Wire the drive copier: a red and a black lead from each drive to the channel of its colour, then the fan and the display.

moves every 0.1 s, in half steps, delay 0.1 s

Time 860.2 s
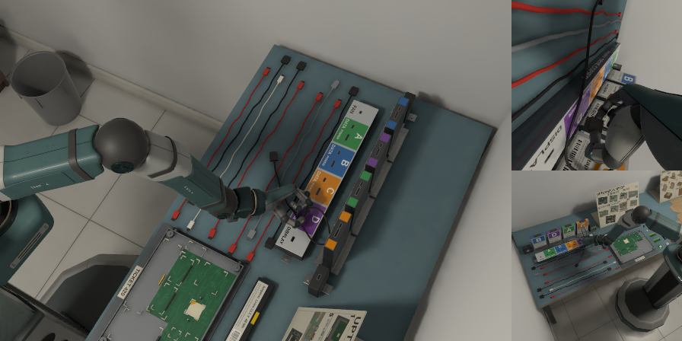C563 R507842386573551454552502585008t513530607i519562608m507545563e421731379

hold
R500500500
hold
R502506496499500499500
R502510493497500494500
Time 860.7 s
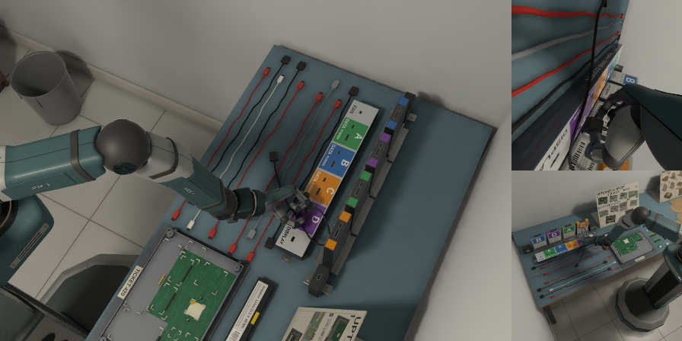C563 R507843386573551454552502585008t513530607i519562608m507545563e421731379

hold
R501502499499500499500
hold
hold
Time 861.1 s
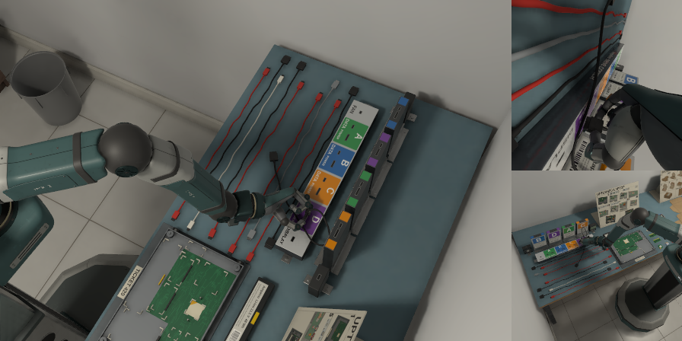C563 R508844385574549454552502585008t513530607i519562608m507545563e422733379

R499502501
R497504500
R497504500
R500504500501500501500
R499502501
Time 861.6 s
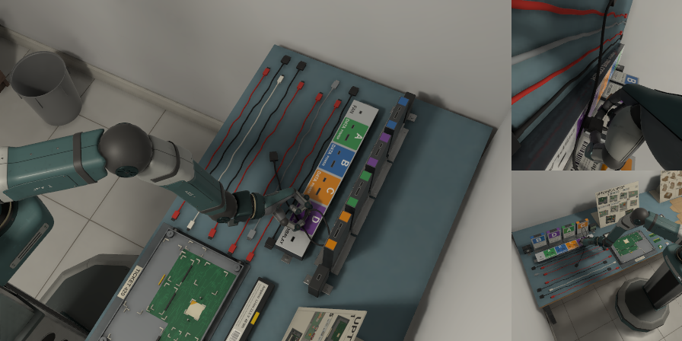C563 R507845385574549454552502585008t513530607i519562608m507545563e422733379

R496502501
R494502503
R494502503
R499502501
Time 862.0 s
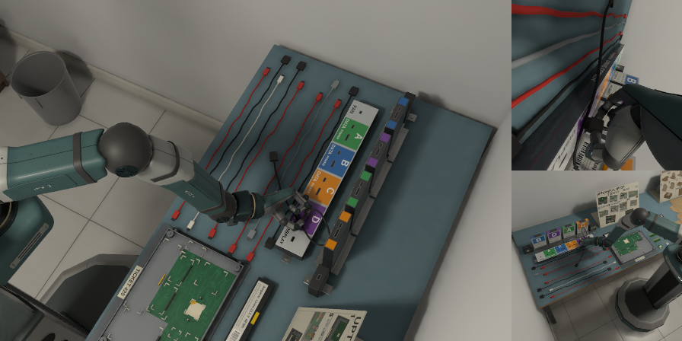C563 R507845386574550454552502585007t513530607i519562608m507545563e422733379

R503502500
R504502499
hold
hold
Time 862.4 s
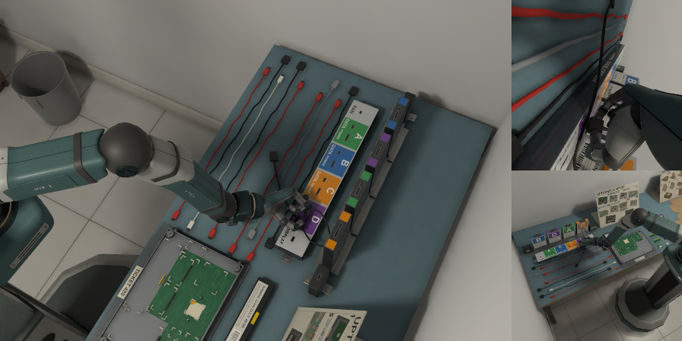C563 R507845386574550454552502585007t513530607i519562608m507545563e422734379

R500500503
hold
R500502503501500501500
hold
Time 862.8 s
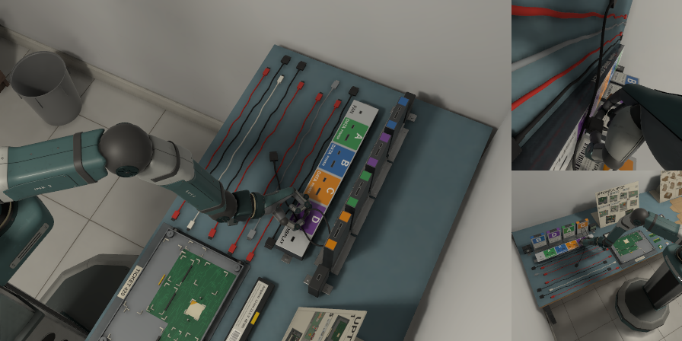C563 R507845386574550454552502585007t513530607i519562608m507545563e422734379

hold
R500502503499498496500t503511494i502486492
R500502503496498493500t503517491i502482489
R498504504495496491500i502481489
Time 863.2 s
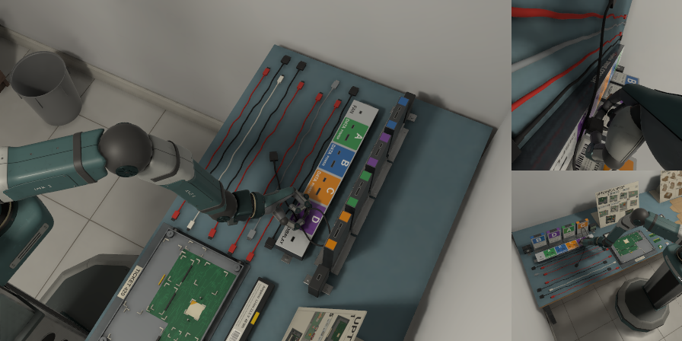C563 R507845386575548454552501586007t512531606i520562608m507545563e422734379

R497504503496498493500
R499502501t506515493
R500502500500500497500
R500504500502500496500
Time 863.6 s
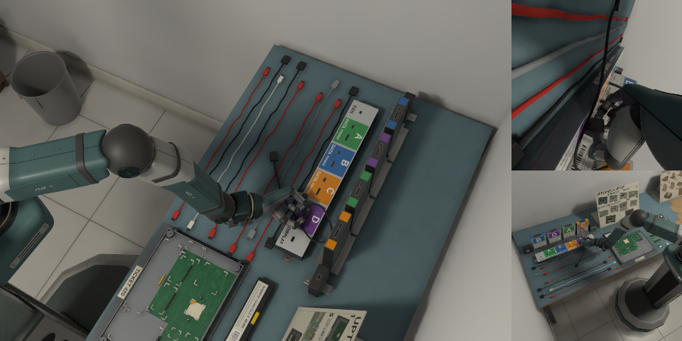C563 R507845387577545454551501586006t510532606i520561608m507545563e422736380

R500504500502500496500
R500506500
R500506500501500499500
hold
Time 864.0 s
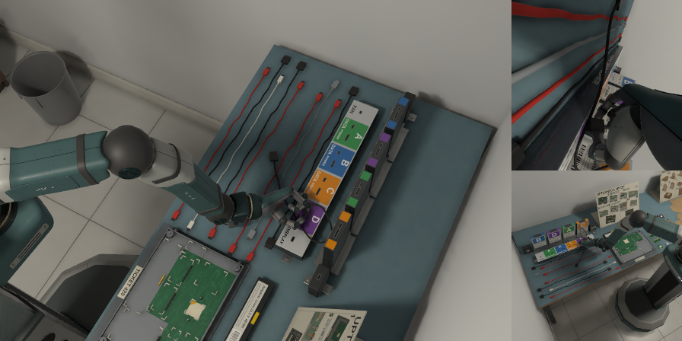C563 R507846387578543455551499586006t510532606i520562608m507545563e422737380

R501506499503502500500
hold
R500504500501500499500
hold
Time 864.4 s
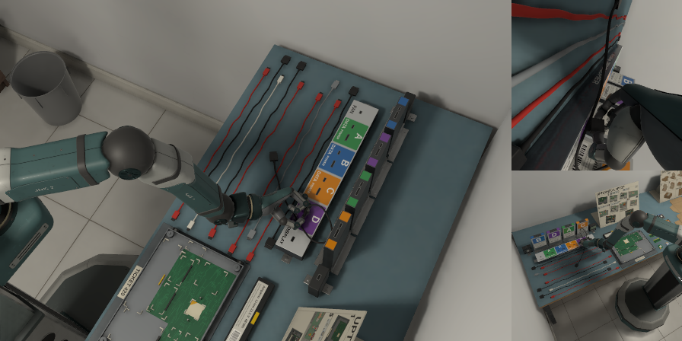C563 R507846387578544455551498586005t509532606i520562608m507545563e422737380

hold
Rt508514493i502482489m500500499
R501504499t508511495i502484491
Rt507509496i501486492
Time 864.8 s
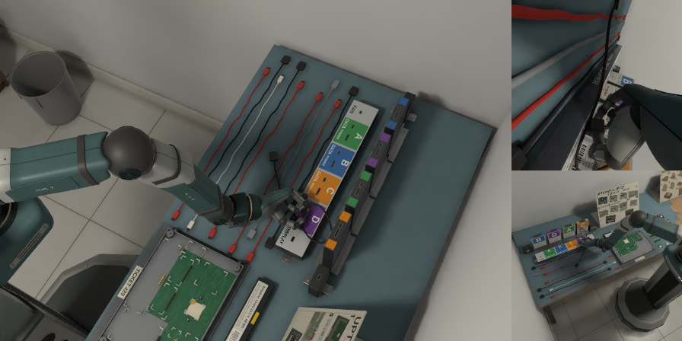C563 R507846387578543455551497586006t510532606i519562608m507545563e422738379

R501506499t507508497i502487493
R500506497500500500500t506508497
Rt506507497i502488494
R500506497t506507497
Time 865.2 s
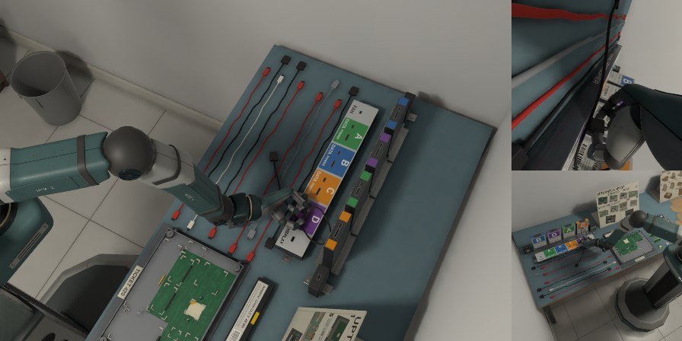C563 R507846386578543455551497586007t511531607i518562608m507545562e422738379

Rt505507497i502489494
R500508497
Rt504506497i502490495
hold
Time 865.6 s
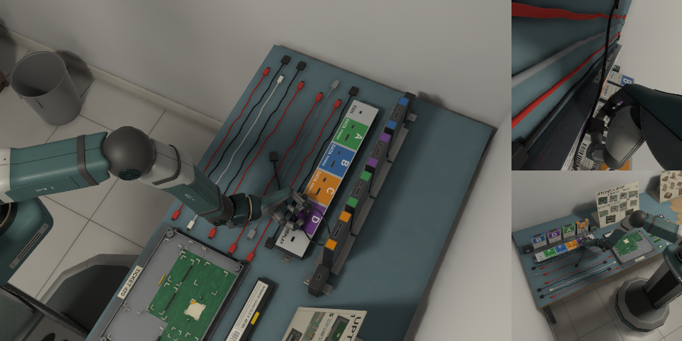C563 R507846386578543455551497586007t512531607i518562608m507545562e422738379

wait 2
Rt504507497i502489495
hold
R500508500501500499500
R500508500504502499500
R500508500506502497500
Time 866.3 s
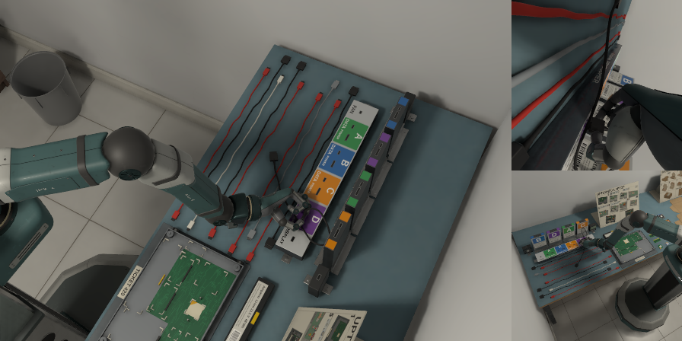C563 R507846386578543455552496586007t511531606i518562608m507545562e422738379

R500508497506502497500
R500508497507502496500
R499508499507502493500
R499508499507502493500
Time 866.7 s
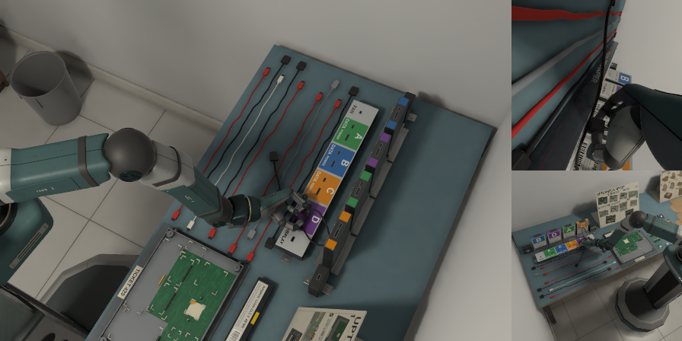C563 R507846386579543456553490584007t511531606i518562608m507545562e422739379

R500508497507502493500
R499508496506502495500
hold
R500510497501500499500
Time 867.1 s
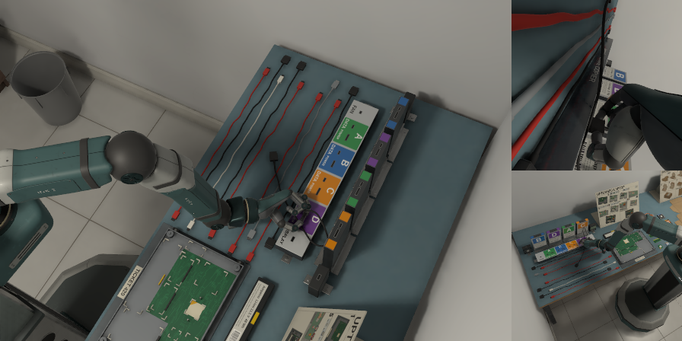C563 R506846386580542456553484583007t511531606i518562608m507545562e422741379

hold
hold
Rt505509496i502487493
hold
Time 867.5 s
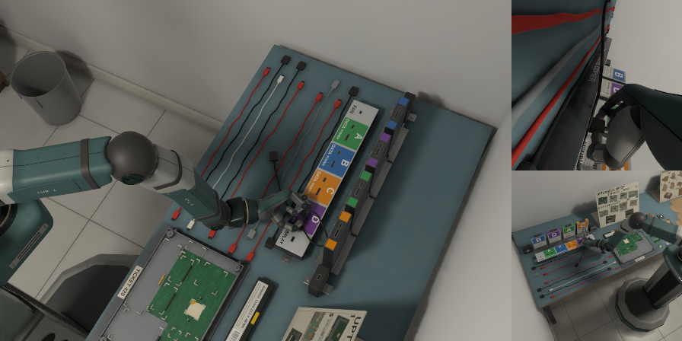C563 R506846386580541457553484583007t511531606i518562608m507545562e422741379

R499510496
hold
hold
R497510497501500501500t505511495i503485492
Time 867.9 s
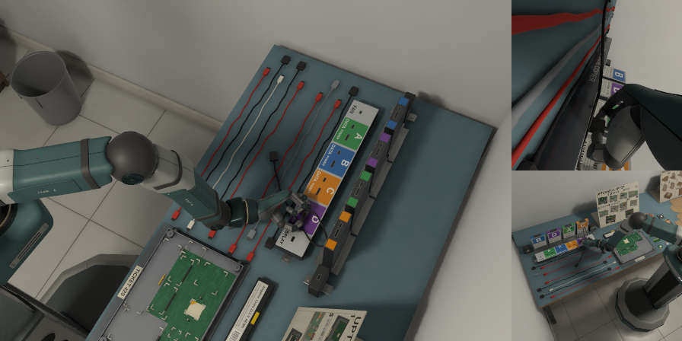C563 R506846386580541456553484583007t511531606i518562608m507545562e422741379

Rt506515493i504482490
R499512496i504481489
hold
R497514494
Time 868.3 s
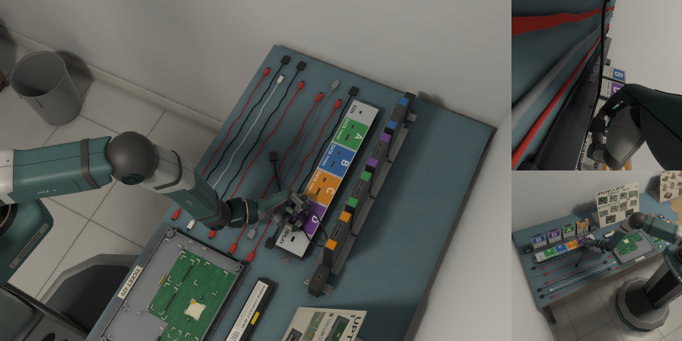C563 R506846385580542457554483583006t511532606i518562608m507545562e422742379

hold
hold
R496514496499500501500
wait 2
R497512497t505512495i503483491
R499510499t505510496i503485492
R499508499t505508497i502486493
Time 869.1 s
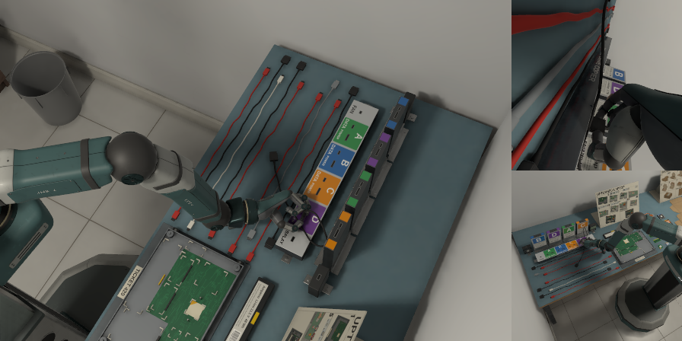C563 R507846385580541456554483583006t511532605i521562608m507545562e422741379

R497508500t505507497i499488494
Rt505506498
R500508500
R501508501500500500500
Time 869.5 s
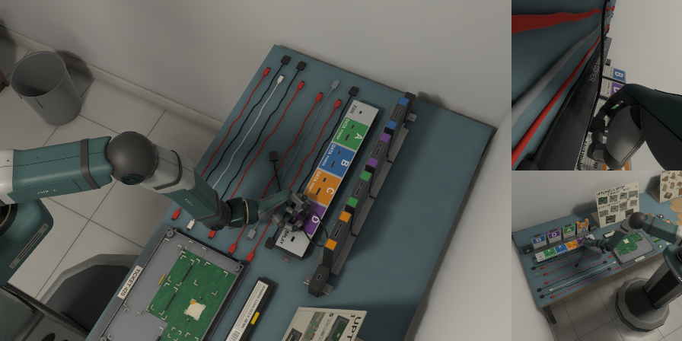C563 R507846385580542457554484583007t511532606i518562608m507545562e422741379

Rt505506497i502488495
hold
R500510500i502489495
R501510501
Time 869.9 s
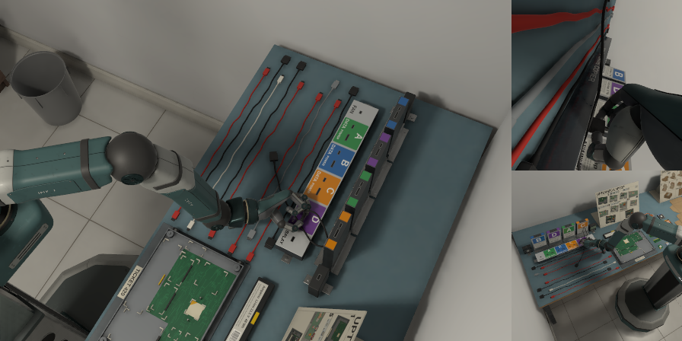C563 R507846386580542457554483583007t511531606i518562608m507545562e422742379

hold
R500512500
hold
hold
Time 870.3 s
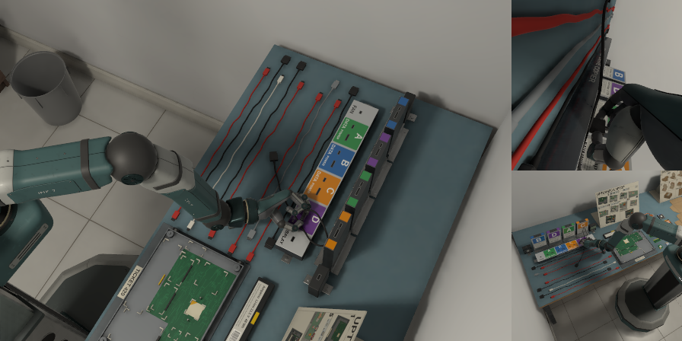C563 R506846386580542457553483583007t511531606i518562608m507545562e422742379

R501512499
hold
hold
R500510497501502504500
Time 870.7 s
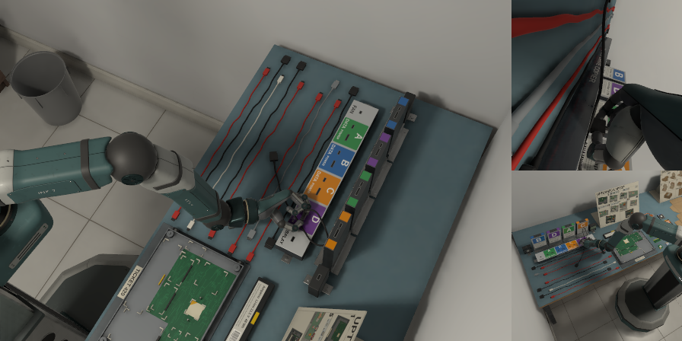C563 R507846386580541457553483583007t511531606i518562608m507545562e422742379

R499508499503502509500
R500506500504502510500
R500506500507502510500
R500506500507502510500
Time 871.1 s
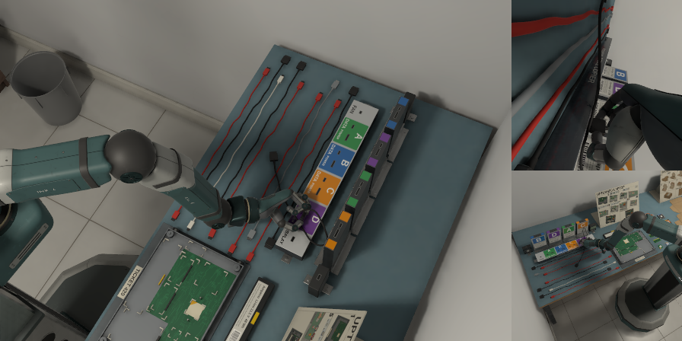C563 R506846386577548457555484582007t511531606i518562608m507545562e422739379

R499506499504502510500
R499506499504502510500
R499506499505502509500
R499508499504502507500
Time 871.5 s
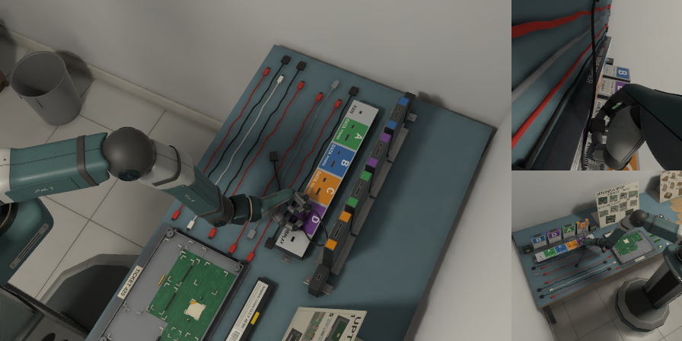C563 R506846386573554458558485580007t511531607i518562608m507545562e422736379

hold
hold
R497508497501502499500t505509496i502487494m500500501
R497510497504502499500t506518491i504480488m500500502
